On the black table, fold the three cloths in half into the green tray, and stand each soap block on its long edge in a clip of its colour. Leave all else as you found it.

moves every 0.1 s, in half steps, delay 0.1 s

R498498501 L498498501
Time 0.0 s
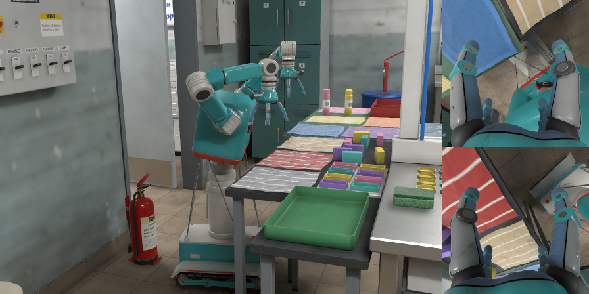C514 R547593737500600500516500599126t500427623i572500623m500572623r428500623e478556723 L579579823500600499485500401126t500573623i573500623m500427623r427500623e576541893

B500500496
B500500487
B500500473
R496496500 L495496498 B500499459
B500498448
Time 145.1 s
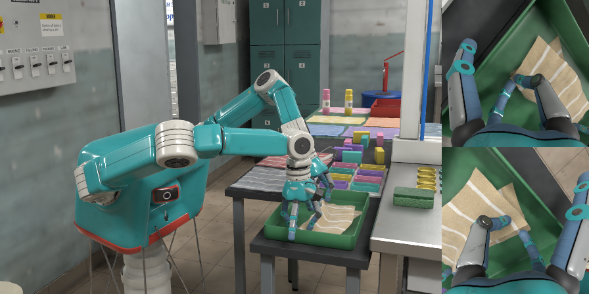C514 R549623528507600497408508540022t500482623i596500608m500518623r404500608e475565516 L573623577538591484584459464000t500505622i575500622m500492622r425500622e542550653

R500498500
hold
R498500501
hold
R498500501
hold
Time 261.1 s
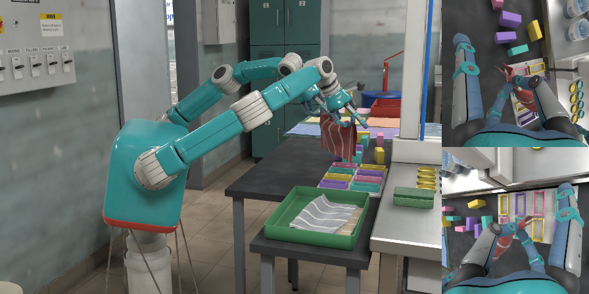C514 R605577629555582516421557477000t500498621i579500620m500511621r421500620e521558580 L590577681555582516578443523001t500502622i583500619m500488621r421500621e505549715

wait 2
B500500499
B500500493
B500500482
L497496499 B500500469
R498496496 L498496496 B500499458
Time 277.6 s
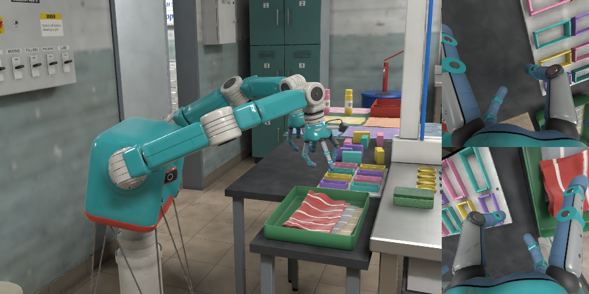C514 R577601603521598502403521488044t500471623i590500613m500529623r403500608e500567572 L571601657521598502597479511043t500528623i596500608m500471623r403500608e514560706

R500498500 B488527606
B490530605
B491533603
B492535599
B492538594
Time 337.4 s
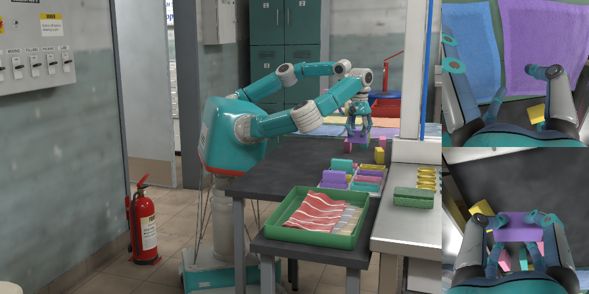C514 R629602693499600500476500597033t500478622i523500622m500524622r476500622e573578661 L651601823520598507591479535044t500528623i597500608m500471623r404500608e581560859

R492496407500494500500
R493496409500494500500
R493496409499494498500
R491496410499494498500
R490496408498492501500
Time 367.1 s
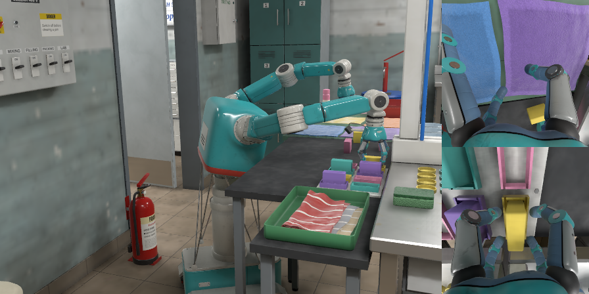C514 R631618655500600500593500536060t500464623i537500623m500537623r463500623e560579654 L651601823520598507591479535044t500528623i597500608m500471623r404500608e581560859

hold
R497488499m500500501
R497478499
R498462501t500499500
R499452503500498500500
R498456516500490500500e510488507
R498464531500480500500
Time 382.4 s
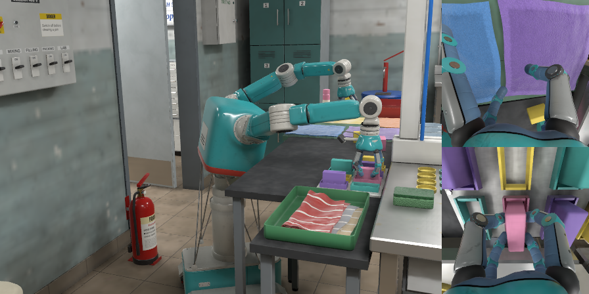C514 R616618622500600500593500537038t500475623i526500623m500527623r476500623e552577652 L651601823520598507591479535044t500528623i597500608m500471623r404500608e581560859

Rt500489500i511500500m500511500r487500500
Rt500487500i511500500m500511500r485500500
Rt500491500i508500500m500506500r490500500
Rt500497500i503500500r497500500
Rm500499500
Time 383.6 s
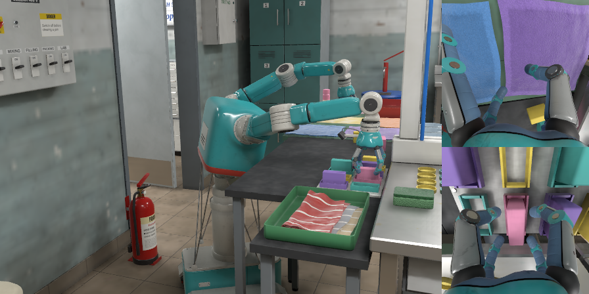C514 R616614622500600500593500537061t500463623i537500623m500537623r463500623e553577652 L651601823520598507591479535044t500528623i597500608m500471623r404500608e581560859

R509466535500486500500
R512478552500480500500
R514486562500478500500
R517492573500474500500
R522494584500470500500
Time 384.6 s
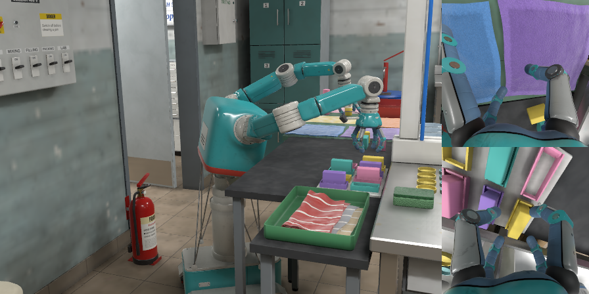C514 R626606655500600500569500573061t500463623i537500623m500537623r463500623e558577654 L651601823520598507591479535044t500528623i597500608m500471623r404500608e581560859

R521498589500468500500
R521498589502466499500e540500517
R521498589502466499500
R521496589500468500500
R523498588500468500500
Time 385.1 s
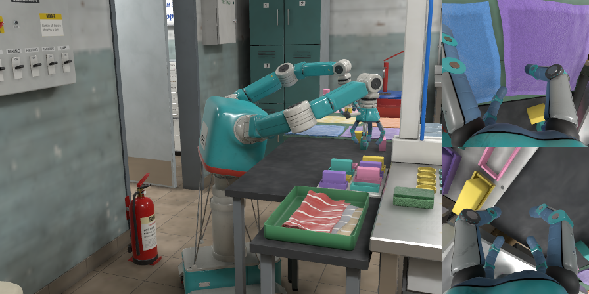C514 R632606680500600500543500590061t500463623i537500623m500537623r463500623e568578658 L651601823520598507591479535044t500528623i597500608m500471623r404500608e581560859

R523498588500466500500
R521498587502466499500
R521498589502468499500e548494540
R521498589500468500500e546486545
R521496589500468500500e543484549
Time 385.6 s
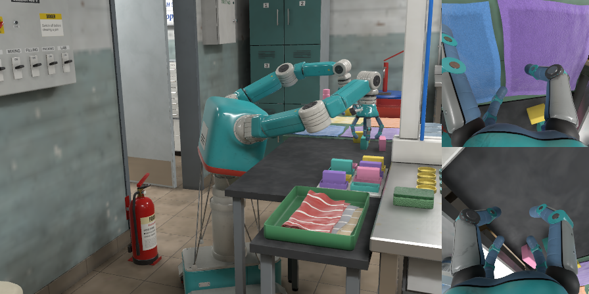C514 R639606704500600500513500599061t500463623i537500623m500537623r463500623e582579667 L651601823520598507591479535044t500528623i597500608m500471623r404500608e581560859

R521498589500466500500e543484553
R523498588500466500500
R521496587502468499500e541490559
R521498583502470499500e535486559
R518498575500472500500e533488560
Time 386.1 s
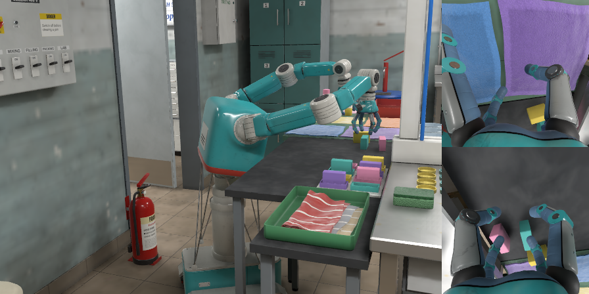C514 R646606728499600500482500598061t500463623i537500623m500537623r463500623e595575682 L651601823520598507591479535044t500528623i597500608m500471623r404500608e581560859

R515498563500476500500
R511498550502482499500
R508496534502488499500
R504496520499492498500
R501496508
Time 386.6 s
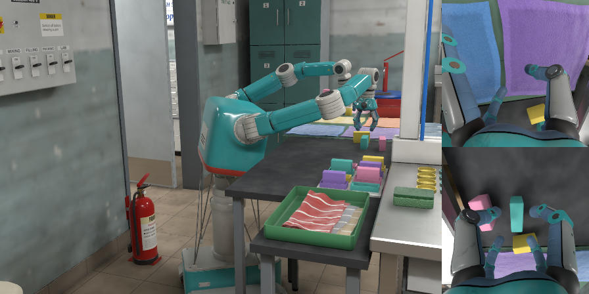C514 R650606744499600500463499593061t500463623i537500623m500537623r463500623e601573695 L651601823520598507591479535044t500528623i597500608m500471623r404500608e581560859

hold
hold
hold
R496508500
R496522500
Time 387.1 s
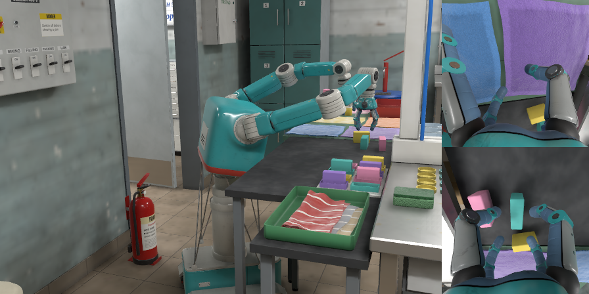C514 R650606745500600500462500592061t500463623i537500623m500537623r463500623e601573696 L651601823520598507591479535044t500528623i597500608m500471623r404500608e581560859

R497532499500502500500
R496536500
R496534502
R496528502
R498524501
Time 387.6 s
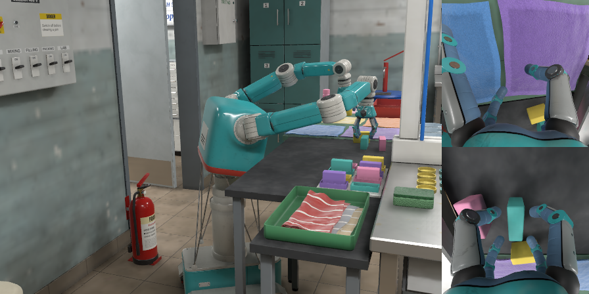C514 R650616745500600500463500593061t500463623i537500623m500537623r463500623e602577693 L651601823520598507591479535044t500528623i597500608m500471623r404500608e581560859

R497518499
R499512498
R499508498
hold
hold
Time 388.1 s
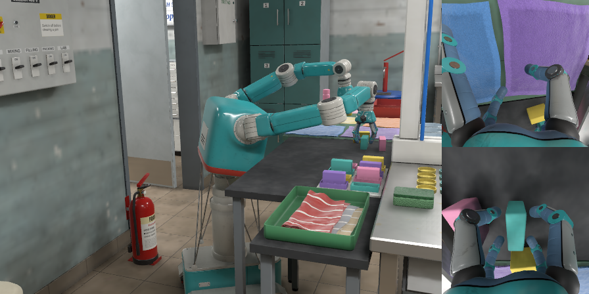C514 R650620745500600500462500593061t500463623i537500623m500537623r463500623e602579692 L651601823520598507591479535044t500528623i597500608m500471623r404500608e581560859

hold
R498496501t500504500i495500500m500495500r505500500
hold
Rt500504500i495500500m500495500
Rt500504500i494500500m500495500r505500500
Rt500504500i494500500m500495500r505500500
Rt500504500i494500500m500495500
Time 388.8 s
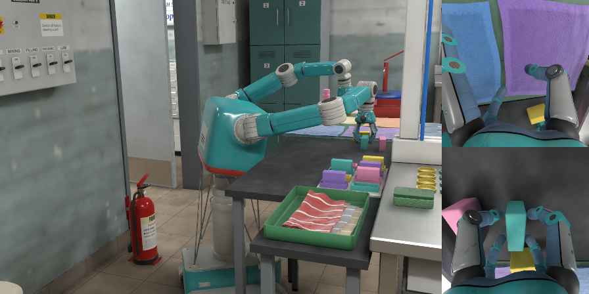C514 R650620745500600500462500593051t500467623i532500623m500532623r468500623e602579692 L651601823520598507591479535044t500528623i597500608m500471623r404500608e581560859

Rt500504500i494500499m500495500r504500500
Rt500504500i494500499m500495500r504500500
Rt500504500i494500499m500495500r504500500
Rt500504500i501500500m500499500r499500500
Rt500506498i490500496m500490496r510500496
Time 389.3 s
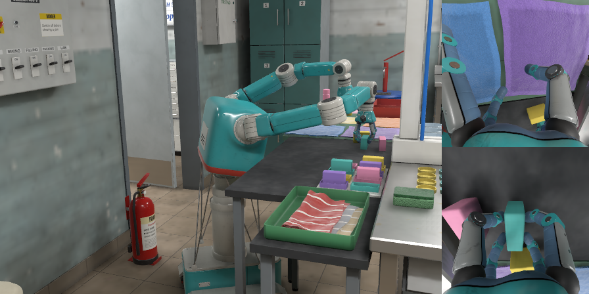C514 R650620745500600500462500593039t500473623i525500623m500526623r473500623e602579692 L651601823520598507591479535044t500528623i597500608m500471623r404500608e581560859

Rt500518491i472500485m500472485r528500485
Rt500528483i459500471m500460471r541500472
Rt500530481i459500468m500459468r541500469
Ri459500468
hold
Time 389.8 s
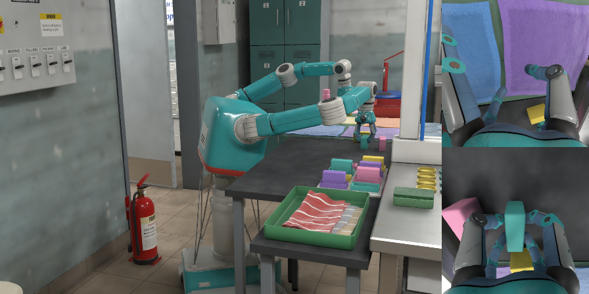C514 R650620745500600500462500593033t500477621i523500622m500523622r476500622e602579692 L651601823520598507591479535044t500528623i597500608m500471623r404500608e581560859

Rt500528483
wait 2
R498488501
R498476501
R498460501
R499448498
R499442498
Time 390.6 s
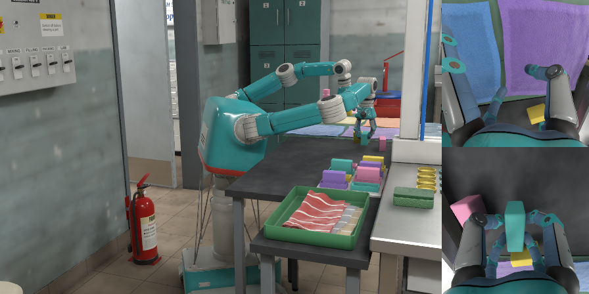C514 R650615745500600500463500593033t500477621i523500622m500523622r476500622e602578693 L651601823520598507591479535044t500528623i597500608m500471623r404500608e581560859

R496444495500502500500
R490456478500508500500
R487470455500514500500
R482482440500518500500
R479486433500522500500
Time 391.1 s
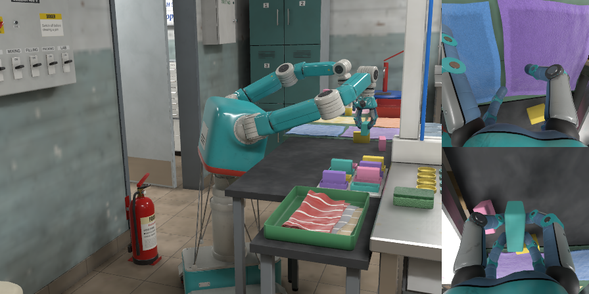C514 R648604738500600500469500595033t500477621i523500622m500523622r476500622e599573692 L651601823520598507591479535044t500528623i597500608m500471623r404500608e581560859

R477490423500526500500
R474492415500528500500
R472494412500528500500
R474494411500528500500
R475496413500528500500
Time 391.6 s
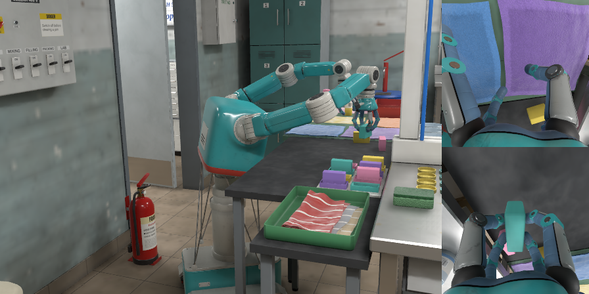C514 R642602716500600500494500600033t500477621i523500622m500523622r476500622e589573676 L651601823520598507591479535044t500528623i597500608m500471623r404500608e581560859

R473496414500528500500
R472496412500528500500
R474496411500528500500
R475496413498528501500
R475496413498528501500
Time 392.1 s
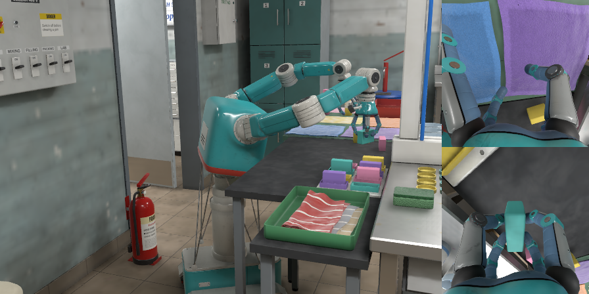C514 R635602692500600500520500598033t500477621i523500622m500523622r476500622e575574663 L651601823520598507591479535044t500528623i597500608m500471623r404500608e581560859

R475496413500528500500
R474496411500530500500i459501467r540501470
R474496411500530500500
R475496413500528500500
R475498413500528500500
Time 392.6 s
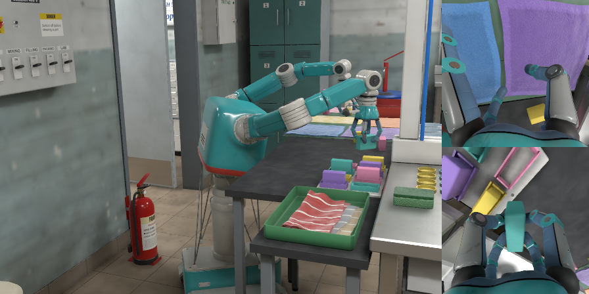C514 R628602668500600500546500589033t500477621i523500622m500523622r476500622e563575656 L651601823520598507591479535044t500528623i597500608m500471623r404500608e581560859

R475496413498528501500
R474496411497528499500i459501467m500459467r540501470
R474496411499528498500i459501467r540501470
R474496411500528500500i459501467r540501470
R475496413498528501500i459501467r540501470
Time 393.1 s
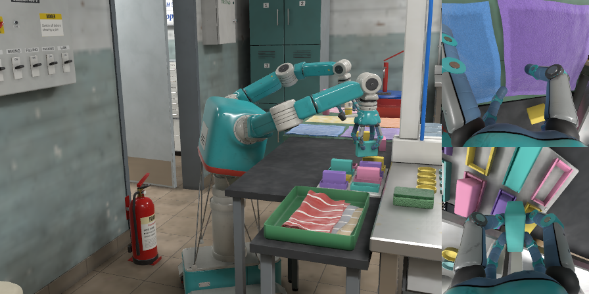C514 R621602644500600500568500573033t500477621i523500622m500523622r476500622e555575653 L651601823520598507591479535044t500528623i597500608m500471623r404500608e581560859

R475496413498528501500i459501467r540501470
R474496411499528498500i459501467r540501470
R474498411499528498500t500527483i459501467r540501470
R475498413498528501500i459501467r540501470
R479498422498524501500i459501467r540501470
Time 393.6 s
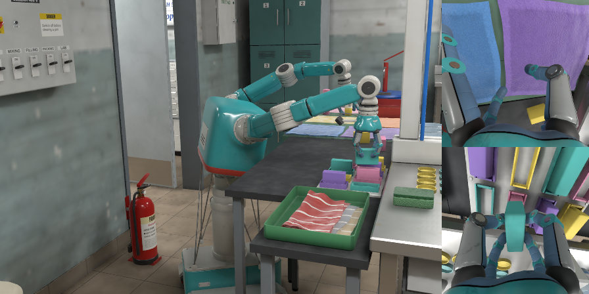C514 R614603621500600500585500553033t500476621i523500622m500523622r476500622e555575653 L651601823520598507591479535044t500528623i597500608m500471623r404500608e581560859

R482500434499522498500i459501467r540502470
R485500445499518498500i459501467r540502470
R487504455498514501500i459502467r540502470
R491516474498508501500i459502467r540502470
R494528487500504500500i459502467r540502470
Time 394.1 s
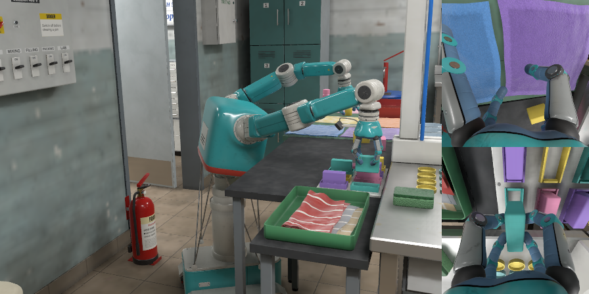C514 R610605606500600500593500538033t500477621i523500622m500523622r476500622e565576657 L651601823520598507591479535044t500528623i597500608m500471623r404500608e581560859

R495530493i459502467r540502470
R497526499i459502467r540502470
R498516501i459502467r540502470
R498508501i459502467r540502470
Ri459502467m501459467r540502470
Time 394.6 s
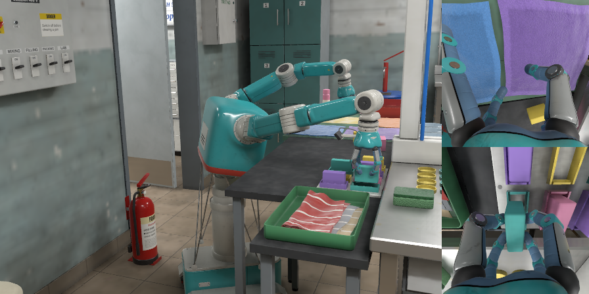C514 R609612604500600500593500537033t500477621i523500622m500523622r476500622e561579654 L651601823520598507591479535044t500528623i597500608m500471623r404500608e581560859

Ri459502467m501459467r540502470
Ri459502467m501459467r540502470
Ri459502467m501459467r540502470
Ri459502467m501459467r540502470
R498500501i459502467m501459467r540502470
R497502503i459502467m501459467r540502470
R495504504i459502467m501459467r540502470
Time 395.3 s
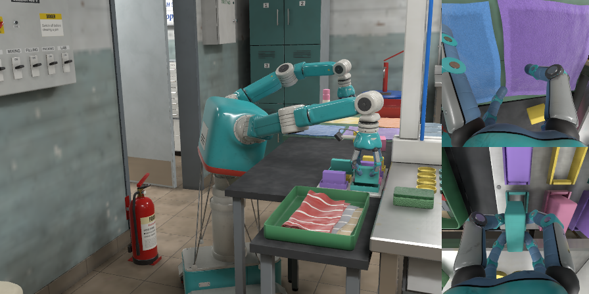C514 R609612605500600500593500537033t500477621i523500622m500523622r476500622e561579654 L651601823520598507591479535044t500528623i597500608m500471623r404500608e581560859

R495504504i459502467m501459467r540502471
R497506503i459502467m501459467r540502471
R497508503i459502467m501459467r540502471
R499508503i459502467m501459467r540502471
R498508501i459502467m501459467r540502471
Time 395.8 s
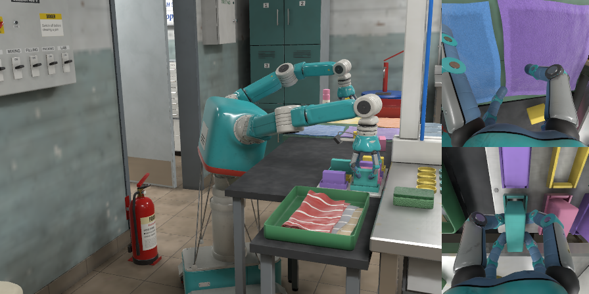C514 R609615606500600500593500537033t500477621i523500622m500523622r476500622e557579653 L651601823520598507591479535044t500528623i597500608m500471623r404500608e581560859

R497510499i459502467m501459467r540502471
R497510499i459502467m501459467r540502471
R499512498t500527484i459502467m501459467r540502471
R499514498i459502467m501459467r540502471
R499514498i459502467m501459467r540502471
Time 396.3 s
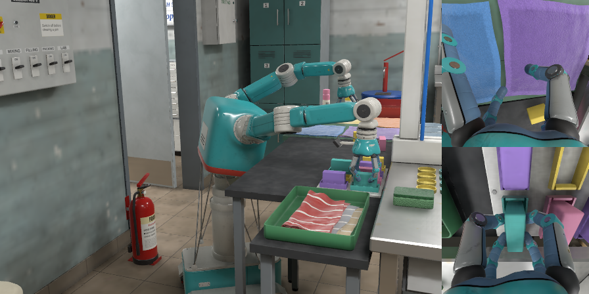C514 R609618606500600500593500537033t500477621i523500622m500523622r476500622e556579652 L651601823520598507591479535044t500528623i597500608m500471623r404500608e581560859

R499512498i459502467m501459467r540502471
R500514500501500502500i459502468m501459467r540502471
Ri459502468m501459467r540503471
R500514500t500528483m500460469r541500470
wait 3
R499510498
R499508498
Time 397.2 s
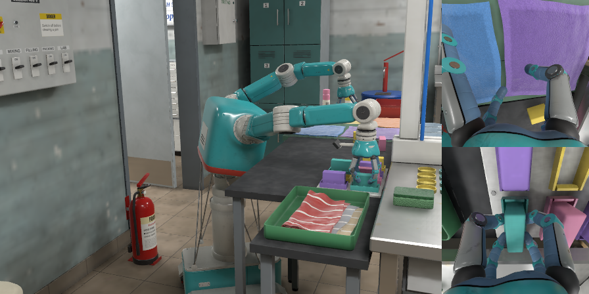C514 R609618606501600500593499536033t500477621i523500622m500523622r476500622e555579652 L651601823520598507591479535044t500528623i597500608m500471623r404500608e581560859

R499504498
R499500498
R499498498
hold
R500496500
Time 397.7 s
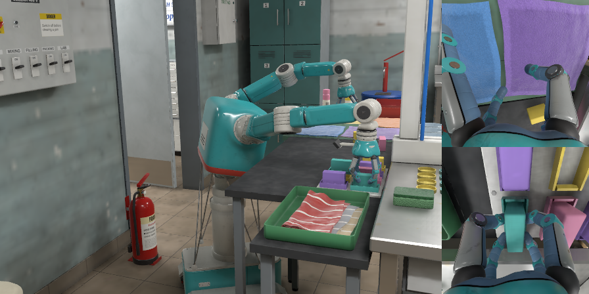C514 R609618606500600500593500537033t500477621i523500622m500523622r476500622e556579652 L651601823520598507591479535044t500528623i597500608m500471623r404500608e581560859

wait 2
Rt500515493i476500488m500476488r524500489
Rt500499500i499500500m500499500r501500500
Rt500499500i501500500m500501500r499500500
Rt500498500i502500500m500503500r497500500
Rt500497500i503500500m500503500r497500500
Rt500492500i510500500m500510500r492500500
Rt500489501i513500500m500512500r489500501
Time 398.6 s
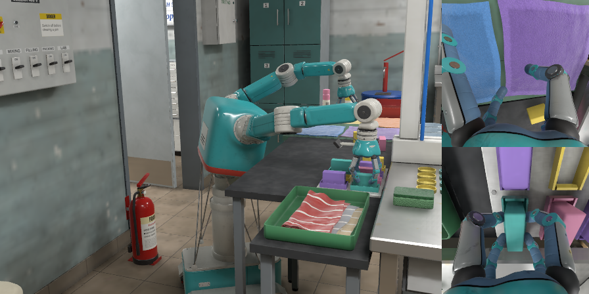C514 R609618606500600500593500537041t500472622i526500623m500527623r472500622e556579652 L651601823520598507591479535044t500528623i597500608m500471623r404500608e581560859

Rt500490501i510500500m500509500
Rt500496501i505500500r495500500
Ri501500500r499500500
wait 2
R497488499
R497476499
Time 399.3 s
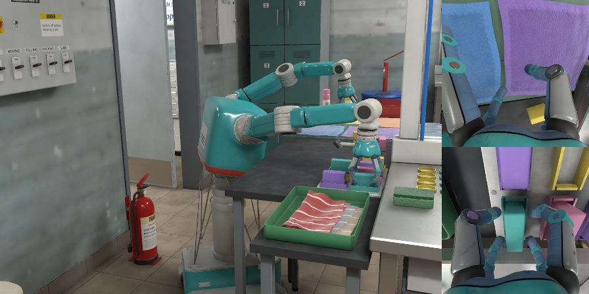C514 R609618606500600500593500537060t500463623i537500623m500537623r463500623e556579652 L651601823520598507591479535044t500528623i597500608m500471623r404500608e581560859

R499460498
R501450502
R506458519500494500500
R508470538500488500500
R509480551500484500500
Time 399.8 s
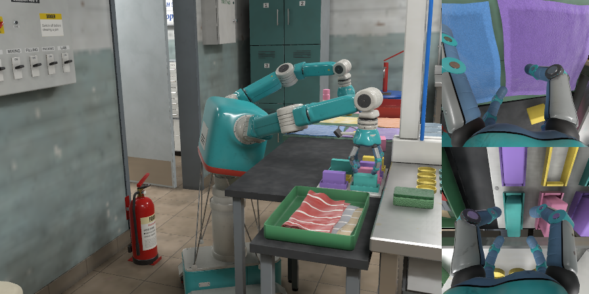C514 R610609607500600501592500538060t500463623i537500623m500537623r463500623e559578654 L651601823520598507591479535044t500528623i597500608m500471623r404500608e581560859

R512488558500482500500
R517492569500480500500
R519494579502476499500
R519494588502474499500
R520496592500472500500
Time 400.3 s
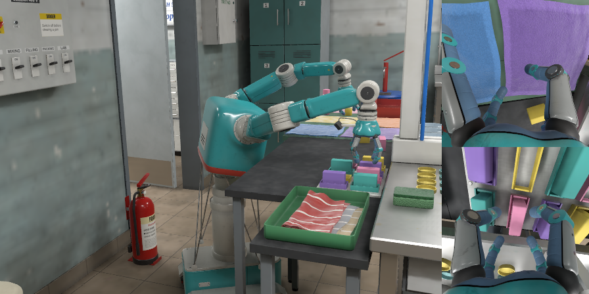C514 R614606624500600500584500554060t500463623i537500623m500537623r463500623e552576652 L651601823520598507591479535044t500528623i597500608m500471623r404500608e581560859

R522496591500472500500
R522496591502472499500
R522496591502472499500
R522498591502470499500
R522498591502470499500
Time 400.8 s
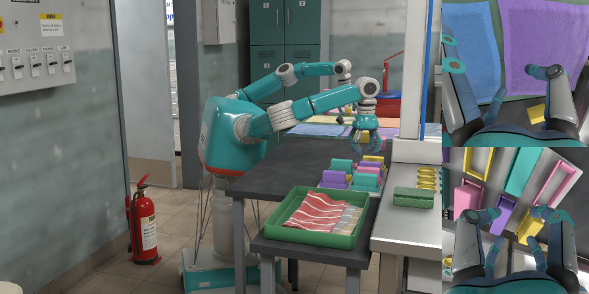C514 R621606649500600500567500574060t500463623i537500623m500537623r463500623e552575652 L651601823520598507591479535044t500528623i597500608m500471623r404500608e581560859

R522498591500472500500
R522496591500472500500
R522498591500472500500e540500515
R520498592502472499500e543500518
R520496592502472499500e549502522
